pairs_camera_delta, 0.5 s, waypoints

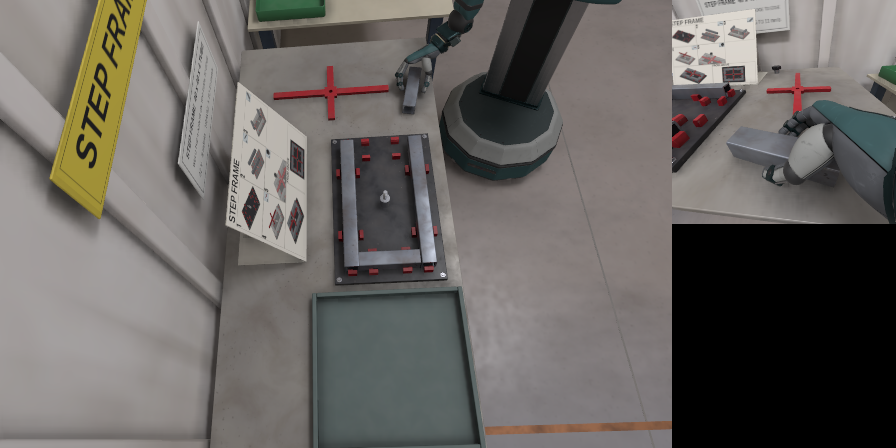R 246 -437 1470, -10 93 35, -98 -15 14, 53, tips 15 13 124, 21 81 125, 4 81 126. Base. Camera 2040, -7 -42 -90

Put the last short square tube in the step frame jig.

position x=+1 y=+2 z=+4 rotation rx=+0.0 ry=+0.0 rz=+0.1 grip=-7 thumb thumb_x=+0 thumb_y=+5 thumb_z=+0 index index_x=+0 index_y=-5 index_z=+0 middle middle_x=+0 middle_y=-5 middle_z=+0
